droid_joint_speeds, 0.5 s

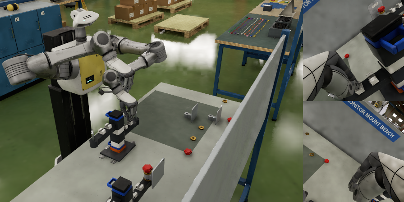R joints 102 88 -70 128 88 -79 66, 563 -280 356, 0 0 -100, 100 1 0, 0, tips 19 49 127, 18 56 135, 7 48 67, -11 47 59. L joints 99 14 -86 114 56 -95 123, 506 -183 127, 8 -2 -100, -100 -1 -8, 0, tips 18 -48 132, 18 -56 135, 7 -49 66, -11 -46 59. Torso joints 617. Base. Camera 1229 -1190 940, -44 75 -50, 86 51 1

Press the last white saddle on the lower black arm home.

[0.01, 0.01, 0.00, 0.02, 0.00, 0.00, 0.02, 1.00, -0.012, -0.058, 0.029, -0.013, 0.061, 0.035, 0.000, -0.001, 0.003, 0.000, -0.001, 0.001, 0.06, 0.03, 0.05, 0.03, 0.07, -0.02, 0.00, 1.00, 0.006, -0.027, -0.037, 0.009, 0.023, -0.041, 0.000, 0.000, 0.004, 0.000, -0.001, 0.002, 0.003, 0.000, 0.000, 0.000]
